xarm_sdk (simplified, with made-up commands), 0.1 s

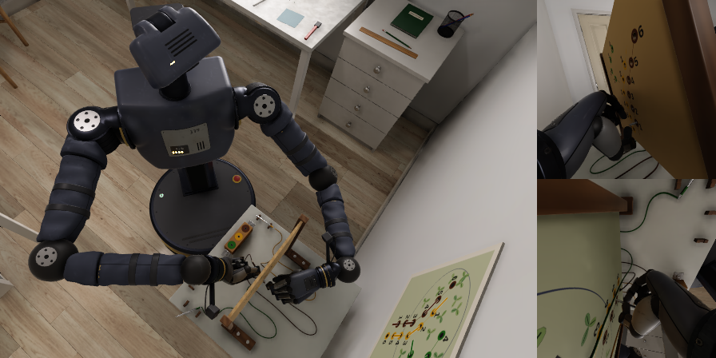R 498 120 841, 4 97 -22, -1 -22 -97, 0, tips 18 37 106, 19 51 108, 7 44 67, -10 41 60, -22 41 54. L 538 136 848, -23 -76 -61, -29 65 -70, 7, tips 17 -31 106, 18 -63 108, 6 -43 74, -10 -40 66, -22 -39 60. Base. Camera 645 14 1791, -40 20 -89, 28 96 9
right.set_servo_cartesian([497.8, 120.1, 840.7, -102.9, 0.1, -2.4])
right.set_gripper_position(0)
right.move_thumb(17.9, 37.2, 106.3)
right.move_index(19.1, 51.5, 107.9)
right.move_middle(6.7, 43.5, 67.0)
right.move_ring(-9.8, 41.1, 60.0)
right.move_little(-21.8, 40.8, 54.3)
left.set_servo_cartesian([538.3, 136.2, 848.4, -131.0, -21.7, -179.0])
left.set_gripper_position(64)
left.move_thumb(17.4, -30.9, 106.3)
left.move_index(17.8, -62.7, 107.5)
left.move_middle(6.3, -43.5, 74.4)
left.move_ring(-9.9, -40.2, 66.2)
left.move_little(-21.6, -39.1, 59.9)
base.move(0.0, 0.0, 0.0)

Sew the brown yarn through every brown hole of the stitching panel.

right.set_servo_cartesian([500.0, 121.8, 840.5, -103.1, 0.4, -2.3])
right.set_gripper_position(3)
right.move_thumb(18.1, 39.4, 105.3)
right.move_index(20.3, 47.6, 105.6)
right.move_middle(6.7, 43.6, 67.2)
right.move_ring(-9.9, 41.0, 59.8)
right.move_little(-21.4, 40.9, 54.4)
left.set_servo_cartesian([535.5, 122.5, 837.2, -131.1, -22.2, -179.9])
left.set_gripper_position(65)
left.move_thumb(17.7, -30.6, 106.3)
left.move_index(17.2, -62.6, 107.6)
left.move_middle(6.2, -43.5, 74.1)
left.move_ring(-10.0, -40.3, 66.5)
left.move_little(-21.2, -39.1, 59.1)
